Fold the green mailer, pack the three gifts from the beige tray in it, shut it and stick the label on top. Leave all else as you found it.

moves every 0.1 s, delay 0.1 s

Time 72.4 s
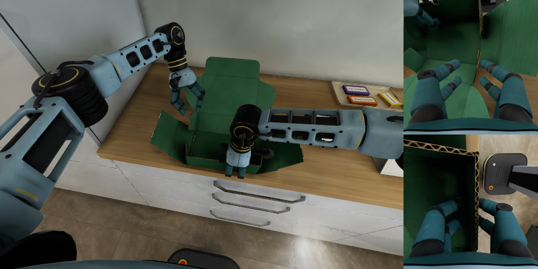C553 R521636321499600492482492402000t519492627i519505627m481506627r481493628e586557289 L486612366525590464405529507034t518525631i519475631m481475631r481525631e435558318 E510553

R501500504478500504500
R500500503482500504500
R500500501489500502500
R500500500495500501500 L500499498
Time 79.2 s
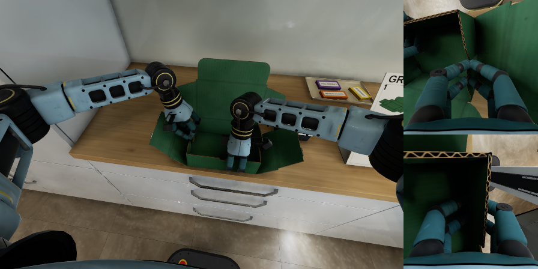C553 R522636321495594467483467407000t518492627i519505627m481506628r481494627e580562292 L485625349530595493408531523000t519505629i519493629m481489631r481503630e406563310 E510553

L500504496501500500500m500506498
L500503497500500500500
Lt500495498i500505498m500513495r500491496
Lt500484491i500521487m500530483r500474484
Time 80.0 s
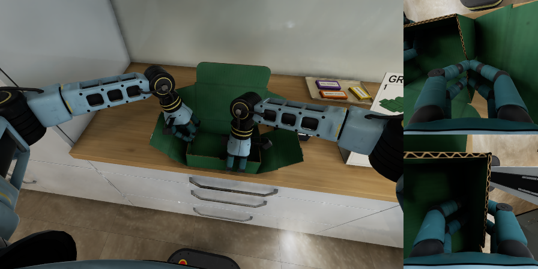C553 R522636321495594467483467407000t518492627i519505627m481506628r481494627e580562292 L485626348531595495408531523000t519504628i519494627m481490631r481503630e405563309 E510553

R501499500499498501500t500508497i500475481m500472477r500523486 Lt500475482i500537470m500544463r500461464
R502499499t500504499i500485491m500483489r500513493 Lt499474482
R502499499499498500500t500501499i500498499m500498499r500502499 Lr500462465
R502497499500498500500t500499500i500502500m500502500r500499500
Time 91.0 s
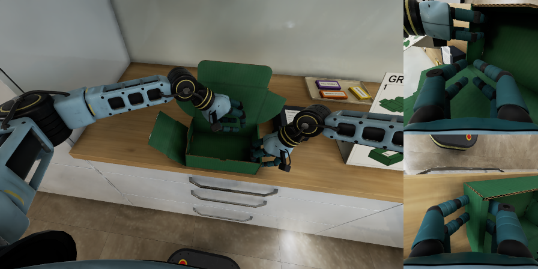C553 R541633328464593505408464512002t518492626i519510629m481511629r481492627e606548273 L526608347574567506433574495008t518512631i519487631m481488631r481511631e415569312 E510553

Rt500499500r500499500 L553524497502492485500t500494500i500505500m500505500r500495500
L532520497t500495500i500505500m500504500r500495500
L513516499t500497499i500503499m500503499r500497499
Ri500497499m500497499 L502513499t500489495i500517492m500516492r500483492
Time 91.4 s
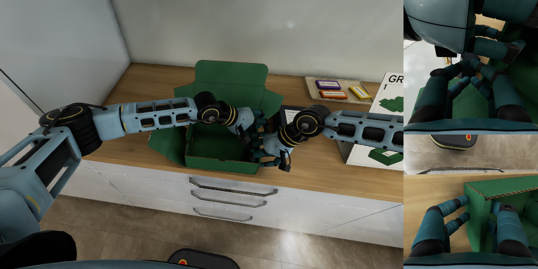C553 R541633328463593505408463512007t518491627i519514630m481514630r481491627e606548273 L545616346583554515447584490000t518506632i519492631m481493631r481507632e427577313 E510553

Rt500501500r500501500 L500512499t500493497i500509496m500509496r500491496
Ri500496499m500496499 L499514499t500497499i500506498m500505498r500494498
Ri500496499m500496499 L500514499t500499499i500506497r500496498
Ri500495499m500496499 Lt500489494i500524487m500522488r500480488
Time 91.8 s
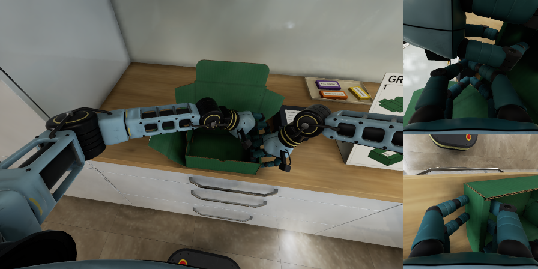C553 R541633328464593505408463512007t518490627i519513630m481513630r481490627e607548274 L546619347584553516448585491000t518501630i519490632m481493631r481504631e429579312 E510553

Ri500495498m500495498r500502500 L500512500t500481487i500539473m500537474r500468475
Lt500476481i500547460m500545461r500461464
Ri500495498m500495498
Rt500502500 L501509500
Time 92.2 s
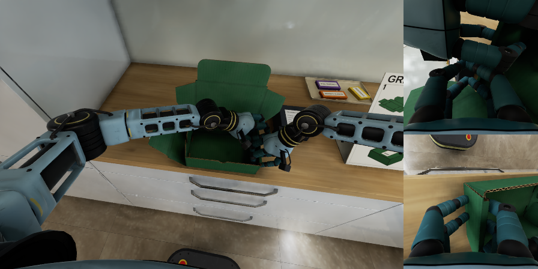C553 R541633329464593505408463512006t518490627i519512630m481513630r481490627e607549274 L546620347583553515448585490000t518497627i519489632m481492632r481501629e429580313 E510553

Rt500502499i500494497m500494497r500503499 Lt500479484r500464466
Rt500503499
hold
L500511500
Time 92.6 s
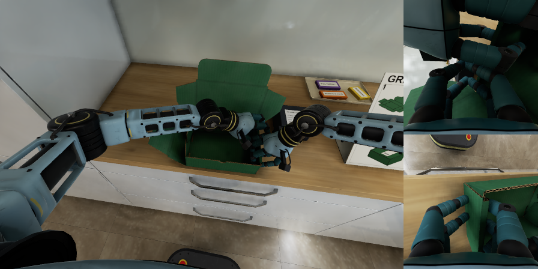C553 R541633329464593505408463512006t518490627i519512630m481512629r481490627e607549274 L546620347583553515448585490000t518496627i519489632m481492632r481500629e429580313 E510553

Ri500494497m500494497r500504499 L500513500
Ri500493497m500493497 L500515500
L500517500
Rt500503499 L501517500t500480484
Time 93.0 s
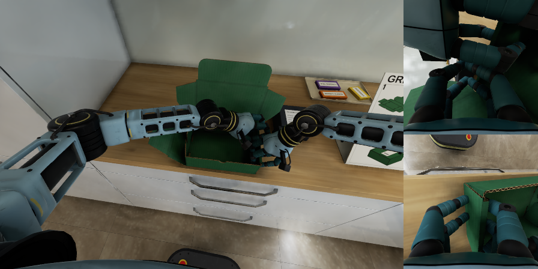C553 R542633329464593505408463512006t518490627i519512630m481512629r481490627e607549274 L546620347584553515448585491000t518495626i519489632m481491632r481500629e429580313 E510553

Lm500545460
Ri500492497m500492497 L501516500r500466468
Rt500504499r500505499
hold
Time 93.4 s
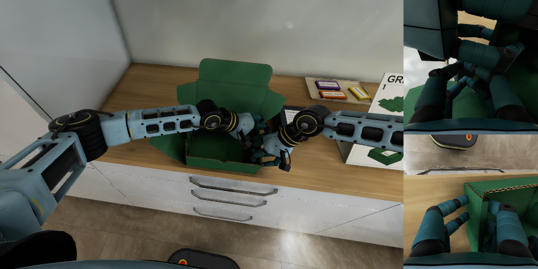C552 R542633329464593505408463512006t518490627i519512630m481512629r481490627e607549275 L546620348583553515448585490000t518494626i519488633m481491632r481498627e430580313 E510553

Ri500492496
Rr500505498
Rm500491496
Rt501498499i500497497m500497497r500500499 L500506500
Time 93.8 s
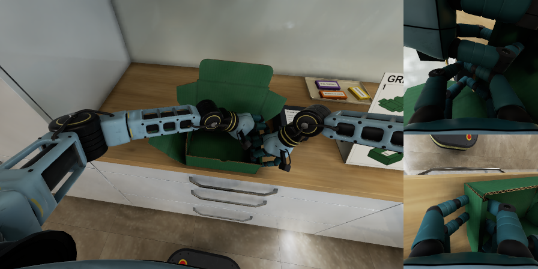C552 R542633329464593505408463512005t518491627i519512630m481512630r481491628e607549275 L546621347583553515448585489000t518494626i519488633m481491632r481498627e430580313 E510553

Rr500499499 L500491500e498494502
Rt500497499i500498496m500498496r500498499 L488476500501500502500t500484487i500546464m500543464r500469473
Rt500497500i500498497m500498497r500498500 L464464500501500504500t500494496i500531482m500529482r500484489
R499488498500500499500t500493502i500504499m500503499r500494502 L441459498500500507500t500509502i500507496m500506496r500506501
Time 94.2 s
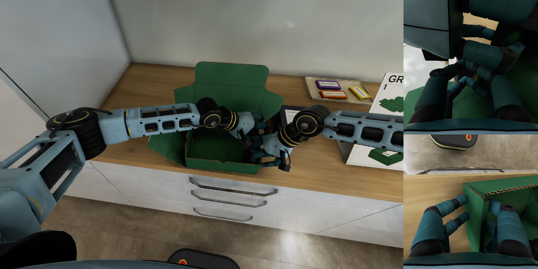C553 R541633328464593504408463512008t519488626i519512628m481513628r481489627e606548273 L545618347583554515447584490000t518497627i519490632m481491632r481498627e428578312 E510553

R496470497500500496500t500490504i500507501m500506501r500491503 L427460497500501508500t500513504i500498499m500497499r500514504
R492455501500500493500t500488505i500510503m500509503r500488504 L423463496500504507500t500514503i500494499m500495499r500514503
R487451506499499488500t500494503i500508503m500508503r500492503 L421467496500508506500i500494500
R479459515498499483500t500497502i500507503m500507503r500494502 L421470495501512504500t500507500i500493500m500493500r500509501
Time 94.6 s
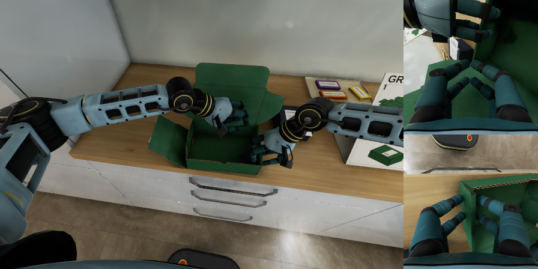C553 R541626328467594505406467512023t519478630i519518628m481517628r481481629e606544273 L522605347578561515440579490004t518510631i519490631m481489631r481509630e409570309 E510553

R469474525497499478500 L420473494502515503500
R463495528497500478500t500498500i500504501m500504501r500497500 L420475493503517502500t500505500i500494500m500494500r500506500
R463517524498500481500r500498500 L420478492503518501500
R469535515499500487500t500498500i500503500m500503500r500498500e444513531 L422482491503517499500t500506500i500494500m500495500r500506500
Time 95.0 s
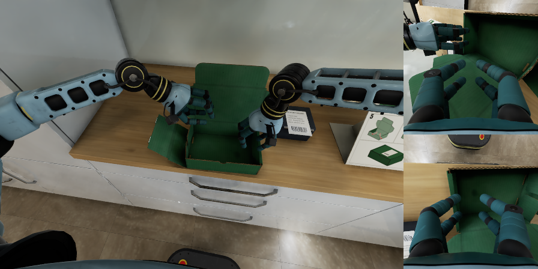C553 R532616335489599501401489511033t519475631i519524631m481524631r481475631e591536285 L495595345577564505436577501018t518517631i519483631m481483631r481517631e390564298 E510553

R478546507 L425487490503515498500m500496500r500504500
R487546502 L429494491502512497500t500505500i500494500m500494500r500506500
R494539500 L434502491502509497500i500496500
R499531499r500499500 L438514492501506495500t500505500i500495500m500495500r500505500
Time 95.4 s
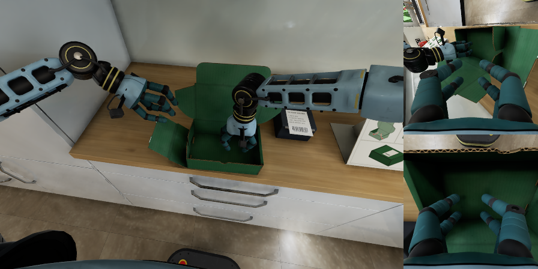C553 R524629339500600499401501511037t519473631i519527631m481527631r481474631e576541293 L469590342578563494439577515030t518523631i519477631m481477631r481523631e380559284 E510553

R500527499 L440528493499503494500
R501521498 L449546494496500493500i500497500m500497500r500503500
R501512499 L463563496493497493500
Rm500501500 L483573498491496494500m500499500r500501500
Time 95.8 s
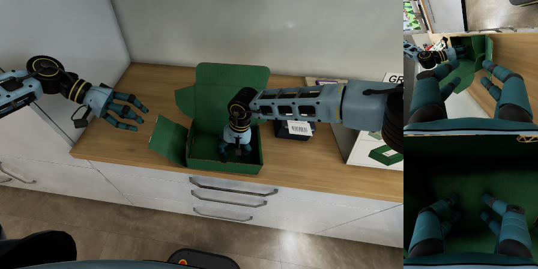C553 R523637340500600500401500512038t519473631i519527631m481527631r481473631e574546295 L448599340582557491445582517039t518528631i519472631m481473631r481527631e375557275 E510553

L502576499492496495500
Ri500501501 L516564498495497498500t500496499i500505499m500506499r500494499
Rm500502501 L522543497t500487496i500520494m500521494r500480494
L521523498499498501500t500494499i500509498m500510498r500491498
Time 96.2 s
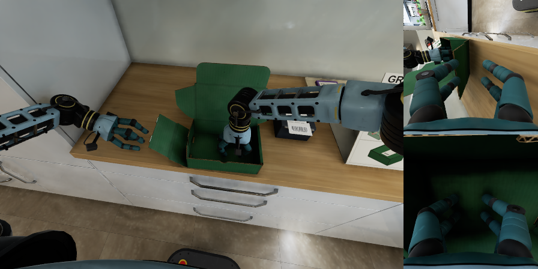C553 R523638341501600500401501512038t519473631i519527630m481526630r481473631e574547296 L446624340586550489451587507039t518528631i519472631m481473631r481527631e378565279 E510553

Rt499500500 Lt500485496i500522492m500522492r500478492
Ri500502501 Lt500506503i500491503m500490503r500509503
L502500500500500500500t500507502
Rm500503501 Lm500485504
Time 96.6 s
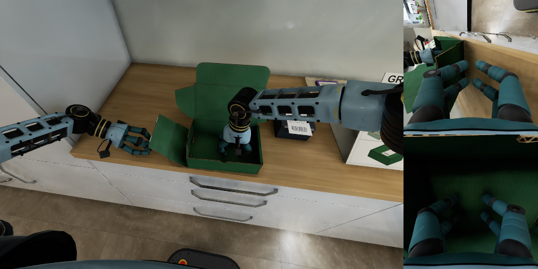C553 R523637341500600500401500512038t519473631i519527631m481526631r481473631e574547296 L451629339586550490450587506010t518515628i519489626m481490627r481510627e379568281 E510553

Rr500500501 Li500493502
R501510499500500500500
Rt500500501i500502502
Rm500503502 L501500501
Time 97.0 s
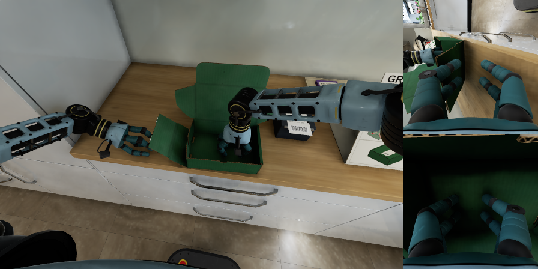C552 R523637341500600500401500512038t518473631i519527631m481526631r481473631e574547296 L451629339586550490450587506033t518525631i519475631m481475631r481524631e379568281 E510553

Ri500503502m500504502 L502500503
hold
hold
hold
Ri500504501
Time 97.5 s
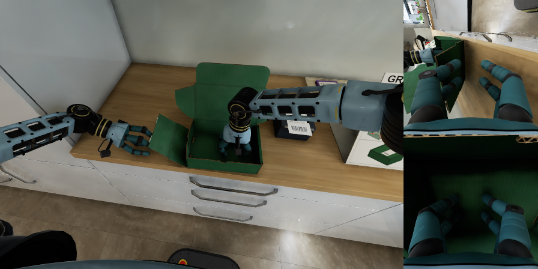C552 R523637341500600500401500512038t518473631i519526631m481526631r481472631e574547296 L451629340586550490450587506033t518525631i519475631m481475631r481525631e379569282 E510553

Rm500505501
Lt500503500i500497500m500497500r500503500
L505498498
Ri500505501 L510496496500499500500t500503500i500496500m500497500r500504500
L517489494i500498500m500498500
Rm500506501 L524482495500499500500
L531476495e499491502
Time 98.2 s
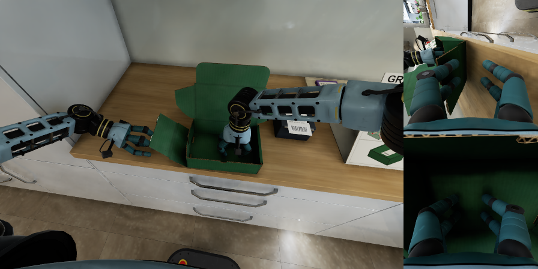C552 R523637341500600500401500512038t518473631i519526631m481527631r481473631e574547296 L454628339586550490450587506040t518528631i519472631m481472631r481528631e379568281 E510553

L537474496
Rt500499500m500506500 L542478496500500499500
L546483496500500498500
Ri500505500 L545492496500500500500
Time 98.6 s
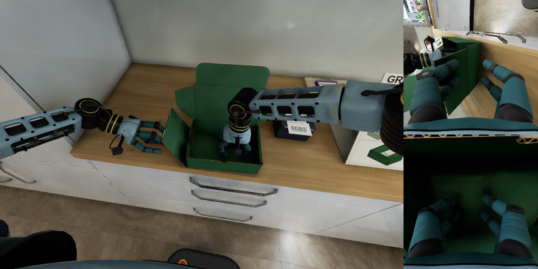C552 R523638341500600500401500512038t518473631i519527631m481527631r481473631e573547296 L465620337586550491450587506040t518528631i519472631m481472631r481529631e379566282 E510553

Ri500506501 L542501496500500504500i500499500
L536511496501500509500
Rm500503501 L529518497501500512500
Rt501499501m500502501 L521517497502500517500i500499500
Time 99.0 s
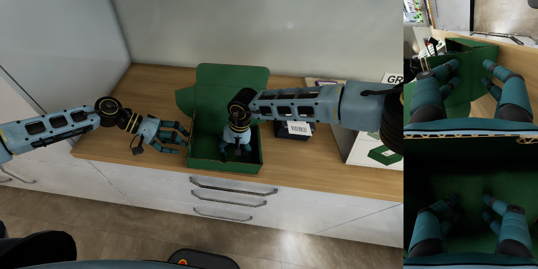C552 R523638341500600500401500512038t518473631i519527631m481529631r481473631e573547296 L480619336584553491447585506040t518528631i519472631m481472631r481529631e383569288 E510553

L515513498503500522500
L511508499503500527500
Ri500506502m500501501 L509506499503500529500
R502510498 L508506500503499529500
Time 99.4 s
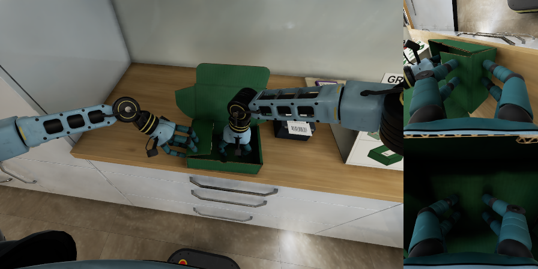C552 R523638341501600500401500512038t519473631i519527631m481529631r481473631e573547296 L485624335570571492429570508041t518528631i519471631m481471631r481529631e388568294 E510553

Ri500507502 L507506501503499529500r500499500
Rm500500501 L506507501503499529500i500501500
L505507501504500530500t500498500i500500501m500499500r500497500e537490530
Rm500499501 L504509500504500529500t500495499i500508499m500508499r500492498e541489529
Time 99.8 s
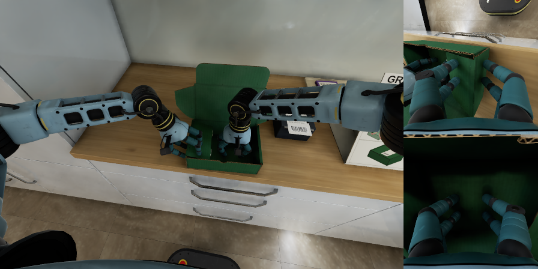C553 R523638341500600500401500511038t519473631i519527631m481529631r481473631e574547296 L487627334543590495410543510041t518528631i519471631m481471631r481528631e396565303 E510553

L503512500504500529500t500495499i500509498r500491498
Rm500498500r500499500 L501515500503500527500m500508499
L500517500502500525500i500504499r500495499
Rm500497500 L499513501502500518500t500498500r500495499
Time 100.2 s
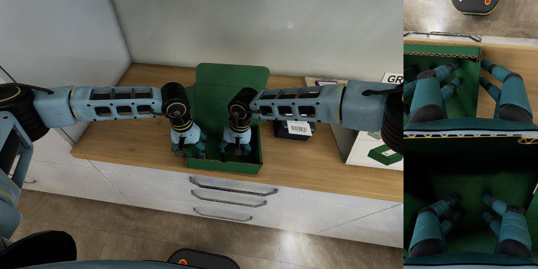C553 R523637341500600501401500511038t519473631i519527631m481529632r481473631e574547296 L487630334511599499401511511031t518524630i519477630m481477630r481523630e410562312 E510553

Rt500498500 L498508501501500511500t500498500i500504500m500504499r500495499
L496503501t500494499i500509498m500509498r500491498
Rt500497501m500496500 L496501500t500493499i500510498m500511498r500490498
L496501500t500493498i500511497m500511497r500489497
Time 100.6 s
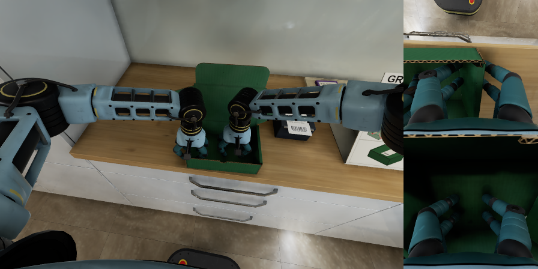C553 R523637341499600500401499511038t519473631i519527631m481529631r481473631e573547296 L486633335495600501401495511025t518521630i519480629m481480629r481520629e417561315 E510553

L496500500t500494499i500512497m500512497r500489497
Rm500495500 L495500500t500494498i500513496m500513496r500488496
L495500501t500494498i500514495m500515495r500487496
Rm500494500 Lt500494498i500517494m500517494r500487495
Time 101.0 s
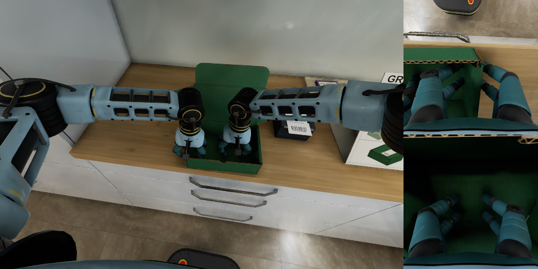C553 R523637341499600500401499511038t519473631i519527631m481529631r481473631e573547295 L485633335495600501401495511019t518517629i519481630m481481630r481516629e416561315 E510553

Ri500506501r500498501 Lt500494498i500518493m500519493r500486495
Lt500493498i500520493m500520492r500485494
Rt500496501m500493499 L496500500500500500500t500493497i500521491m500521491r500484493
Rm500492499 L495501500499500494500t500492497i500522491m500522491r500483493
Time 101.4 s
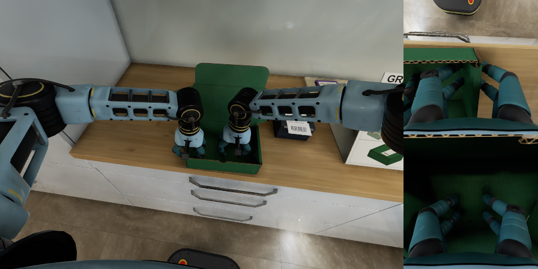C553 R522637341499600501401499511038t519473631i519528631m481530632r481473631e573547295 L485633335495600501401495511018t518515629i519481630m481481630r481515629e415561315 E510553

L494502501498500487500t500491497i500523490m500523490r500482492
L494502501497500481500t500491496i500523489m500524489r500481491
L494502501497500478500t500492496r500482491
Ri500506501m500499500r500497501 L496501500498500476500t500489496i500519491m500520490r500480490
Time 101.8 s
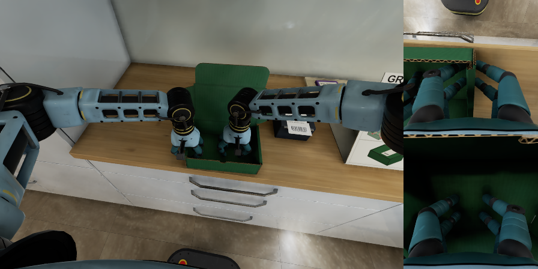C553 R523637341500600500401500512038t519473631i519528631m481523631r481473631e573547295 L484633335507600499401507511005t518511627i519490627m481490627r481510627e409563312 E510553

Rt500496501m500501500 L496501500498500476500i500521490m500521489r500479490
Rm500502500 L497500500498500482500t500489497i500522489m500523488r500479490
Rm500503500 Lt500490496i500525486m500525485r500479489
Rm500504500 Lt500490496i500527484m500528483r500479489
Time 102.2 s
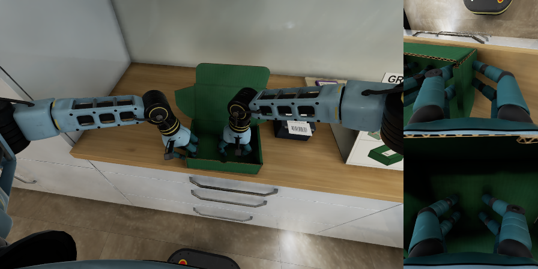C553 R523638341500600500401500512038t519473631i519527631m481523631r481473631e574547296 L484633335533594497406533510004t518508627i519488629m481488629r481508627e398565305 E510553

Rm500504500 Lt500489495i500529482m500529481r500479488
Rm500504500 Li500530481m500530481r500478488
Rm500503501 Lt500488494i500530480m500531479r500477486
R502506498t499494501i500508501r500497500 L500500500t500487494i500531479m500532478r500476486
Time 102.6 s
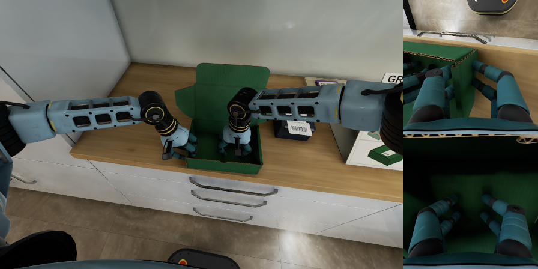C553 R523638341500600500401500512038t519473631i519527631m481527631r481473631e573547296 L484633335536593496407536510003t518508627i519488629m481488629r481508627e397565304 E510553

R502496498 Li500532478m500533477r500475485
R501484499t500501500i500499500m500497500r500503500 Lt501486493i500533476m500534476r500474484
R499471501t500512497i500483496m500485496r500516496
R496462503501500501500t501524492i500465488m500470488r500532488 Lt500485492i500534474m500535474r500473482
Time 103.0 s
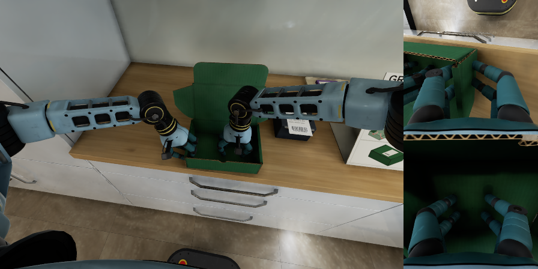C553 R523635340500600500401500512043t518471631i519530631m481526631r481473631e574545294 L483633334536593496407536510003t518508627i519489629m481488629r481508627e397565303 E510553

R493461503501501503500t500531486i500455476m500458476r500543476 Lt500484492i500535474m500536473r500472482
R490464505502502507500t500496503i500505503m500505503r500495503 Li500536473m500536472r500471481
R485469507503505513500t500488506i500518508m500515507 Lt500483491i500536472m500537471r500470480
R482474508504508518500t500491505i500513508m500510506r500490506 Lt500482490i500537470m500538469r500469478
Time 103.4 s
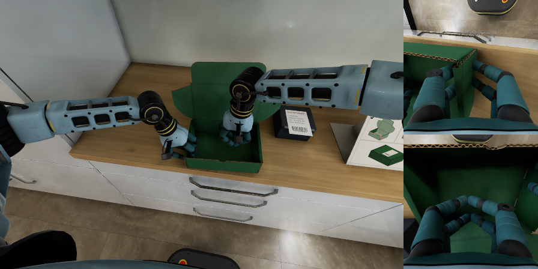C553 R520622342495600502401495513002t518487628i519506625m481508626r481492626e576539293 L483633334536593496407536510003t518508627i519489629m481489629r481508627e397565303 E510553

R478479509506511523500t500501500i500499501m500499501r500501501
R475482510507513526500t500503501i500499501m500499501r500501501 Li500538469m500539468
R473485510508513528500t500501501i500501501m500501501r500499501
R472488510508512529500t500506498i500490497m500490497r500510497
